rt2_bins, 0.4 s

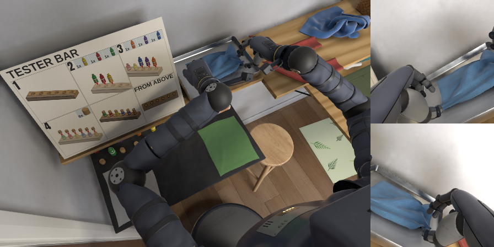R 596 -229 431, 35 15 -93, 94 -3 35, 28, tips 15 25 125, 24 67 125, 6 68 125, -10 40 66, -21 39 60. L 603 -53 431, 33 -17 -93, -94 3 -34, 16, tips 15 -24 125, 15 -68 125, 6 -43 74, -10 -40 66, -22 -39 59. Base. Camera 200 219 1085, 38 -20 -90, -47 -88 0

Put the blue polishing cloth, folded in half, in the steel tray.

0 121 125 146 128 128 128 184 128 128 128 128 128 128 128 128 128 128 128 128 128 128 128 122 131 146 128 128 128 216 128 128 128 128 128 128 128 128 128 128 128 128 128 128 128 128 128 128
